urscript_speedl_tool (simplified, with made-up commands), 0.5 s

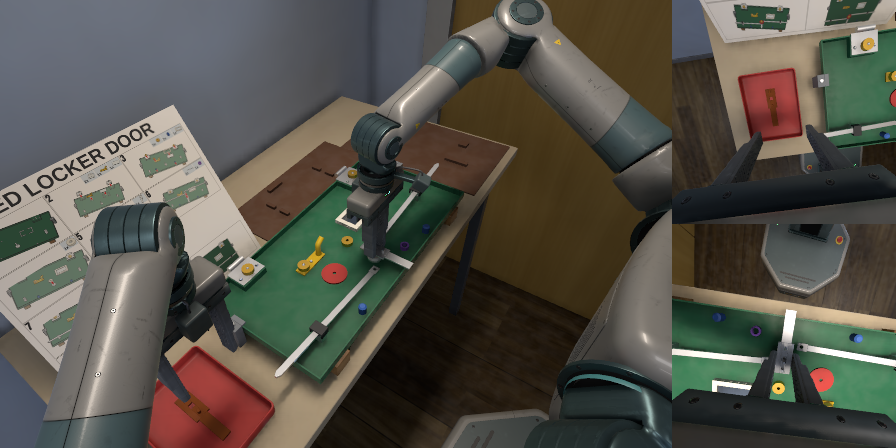R 51 650 616, 0 100 0, -58 0 -81, 27. L -212 559 304, 0 100 0, 58 0 81, 80. Camera 686, -3 69 73, 100 5 0

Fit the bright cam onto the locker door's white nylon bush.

right: speedl(in_tool([0.002, 0.000, 0.014, 0.00, 0.00, 0.00]), a=5)
right: rq_move(255)
left: speedl(in_tool([0.000, 0.000, 0.000, 0.00, 0.00, 0.00]), a=5)
left: rq_move(96)
